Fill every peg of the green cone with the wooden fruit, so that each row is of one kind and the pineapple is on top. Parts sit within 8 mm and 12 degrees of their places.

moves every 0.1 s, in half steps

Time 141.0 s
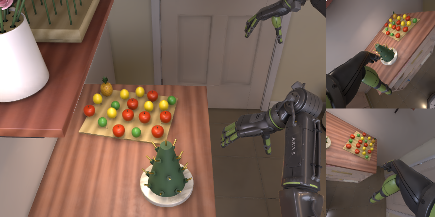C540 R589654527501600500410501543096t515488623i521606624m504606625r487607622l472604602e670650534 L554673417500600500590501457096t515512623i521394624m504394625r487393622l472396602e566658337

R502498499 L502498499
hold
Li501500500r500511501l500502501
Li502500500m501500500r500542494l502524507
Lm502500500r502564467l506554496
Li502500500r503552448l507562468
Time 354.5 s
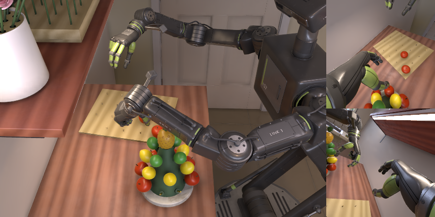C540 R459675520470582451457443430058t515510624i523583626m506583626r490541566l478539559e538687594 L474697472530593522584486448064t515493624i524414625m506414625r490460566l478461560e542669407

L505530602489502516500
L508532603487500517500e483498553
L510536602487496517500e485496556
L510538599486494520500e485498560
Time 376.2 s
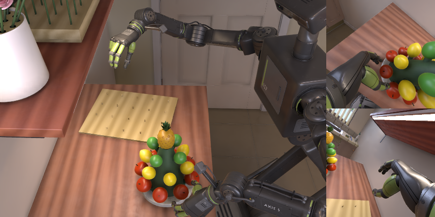C540 R459675520470582452457443430058t515510624i523583626m506583626r490541566l478539559e538688593 L512728414477562575566453559075t515498625i524409626m506408625r490458561l478461555e608680359

L537466457498508504500r500502505l500500502
L547468453500502500500
L550472456503496498500l501500502
L547480462502494499500r500500501l501500502
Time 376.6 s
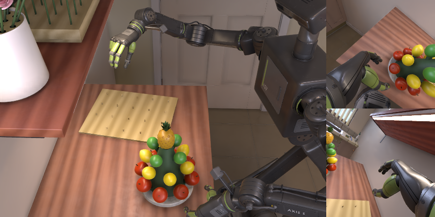C540 R459675520470582452457443430058t515510624i523583626m506583626r490541566l478539559e538688593 L522722404477561576566453558074t515498625i524409626m506409625r490460565l478461558e621672359

L540486469r500500501
L524492486l500500502
hold
hold
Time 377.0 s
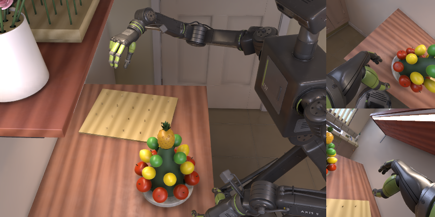C540 R459675520470582452457443430058t515510624i523583626m506583626r490541566l478539559e538688593 L526721401476561575566453559074t515498625i524409626m506409625r490460566l478461560e628668360

hold
hold
hold
hold
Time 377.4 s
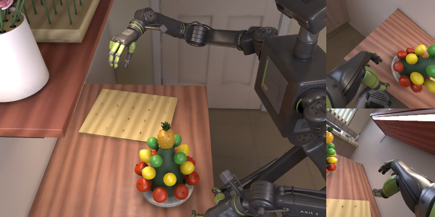C540 R459675520470582452457443430058t515510624i523583626m506583626r490541566l478539559e538688593 L526721401477561575565453559074t515498625i524409626m506409625r490460566l478461560e628668360

hold
hold
hold
hold
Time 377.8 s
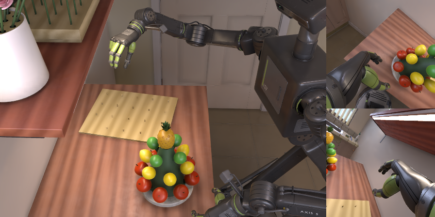C540 R459675520470582452457443430058t515510624i523583626m506583626r490541566l478539559e538688593 L526721401477561575565453559074t515498625i524409626m506409625r490460566l478461560e628668360

done
